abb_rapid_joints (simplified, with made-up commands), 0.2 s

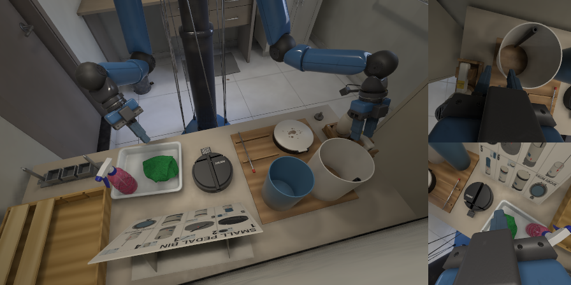R joints 11 8 116 31 -99 -45, 540 -194 1063, 43 42 -80, 71 -71 0, 0. L joints 37 25 85 13 -86 -27, 577 527 1012, 45 6 -89, 14 -99 0, 38. Torso joints 786. Base. Camera 917 18 1560, -56 1 -83, 9 99 -5
T_ROB_R: MoveAbsJ [11.4,7.9,115.8,30.5,-99.3,-44.7], v10, fine, tool0;
T_ROB_R: g_MoveTo 0.0;
T_ROB_L: MoveAbsJ [36.8,24.8,85.5,12.6,-86.4,-26.6], v10, fine, tool0;
T_ROB_L: g_MoveTo 37.6;
Set_torso [786.3];
Set_base [0.0,0.0,0.0];

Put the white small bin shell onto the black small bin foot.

T_ROB_R: MoveAbsJ [11.4,7.9,115.8,30.5,-99.3,-44.8], v10, fine, tool0;
T_ROB_R: g_MoveTo 0.3;
T_ROB_L: MoveAbsJ [36.4,29.9,75.6,13.7,-79.4,-27.4], v300, fine, tool0;
